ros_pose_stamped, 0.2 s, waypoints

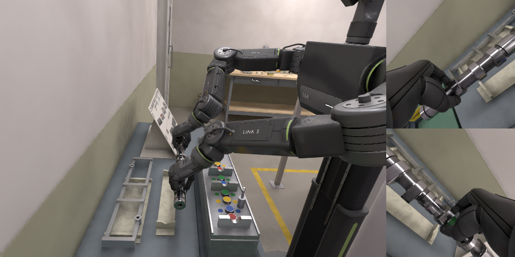R 561 -128 1041, -3 -13 -99, 99 -13 -1, 7, tips 13 25 104, 13 51 105, 5 38 52, -8 35 48, -18 34 43. L 593 123 1042, -1 1 -100, -99 13 1, 5, tips 13 -26 104, 15 -51 105, 5 -38 53, -8 -35 48, -18 -35 43. Base. Camera 679 625 1454, -19 -90 -40, -98 18 8
right_pose: {position: {x: 0.5605, y: -0.1275, z: 1.0414}, orientation: {x: 0.751, y: 0.657, z: -0.056, w: 0.040}}
right_gripper: {position: 0.0067}
right_thumb: {thumb_x: 0.0130, thumb_y: 0.0249, thumb_z: 0.1042}
right_index: {index_x: 0.0131, index_y: 0.0507, index_z: 0.1053}
right_middle: {middle_x: 0.0054, middle_y: 0.0378, middle_z: 0.0524}
right_ring: {ring_x: -0.0081, ring_y: 0.0354, ring_z: 0.0477}
right_little: {little_x: -0.0182, little_y: 0.0339, little_z: 0.0433}
left_pose: {position: {x: 0.5927, y: 0.1233, z: 1.0421}, orientation: {x: 0.660, y: -0.752, z: -0.007, w: 0.004}}
left_gripper: {position: 0.0053}
left_thumb: {thumb_x: 0.0130, thumb_y: -0.0263, thumb_z: 0.1039}
left_index: {index_x: 0.0149, index_y: -0.0510, index_z: 0.1050}
left_middle: {middle_x: 0.0054, middle_y: -0.0376, middle_z: 0.0528}
left_ring: {ring_x: -0.0081, ring_y: -0.0345, ring_z: 0.0478}
left_little: {little_x: -0.0181, little_y: -0.0347, little_z: 0.0429}
base: {forward: 0.0000, left: 0.0000, turn_left: 0.000}

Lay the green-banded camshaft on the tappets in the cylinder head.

right_pose: {position: {x: 0.4598, y: -0.1149, z: 1.0756}, orientation: {x: 0.749, y: 0.660, z: -0.047, w: 0.046}}
right_gripper: {position: 0.0000}
right_thumb: {thumb_x: 0.0168, thumb_y: 0.0471, thumb_z: 0.0961}
right_index: {index_x: 0.0167, index_y: 0.0279, index_z: 0.0947}
right_middle: {middle_x: 0.0054, middle_y: 0.0379, middle_z: 0.0523}
right_ring: {ring_x: -0.0082, ring_y: 0.0349, ring_z: 0.0480}
right_little: {little_x: -0.0179, little_y: 0.0340, little_z: 0.0433}
left_pose: {position: {x: 0.4909, y: 0.1360, z: 1.0726}, orientation: {x: 0.661, y: -0.751, z: -0.001, w: 0.001}}
left_gripper: {position: 0.0000}
left_thumb: {thumb_x: 0.0171, thumb_y: -0.0474, thumb_z: 0.0959}
left_index: {index_x: 0.0169, index_y: -0.0301, index_z: 0.0961}
left_middle: {middle_x: 0.0054, middle_y: -0.0376, middle_z: 0.0527}
left_ring: {ring_x: -0.0090, ring_y: -0.0362, ring_z: 0.0463}
left_little: {little_x: -0.0179, little_y: -0.0347, little_z: 0.0428}
base: {forward: -0.0004, left: 0.0001, turn_left: 0.000}
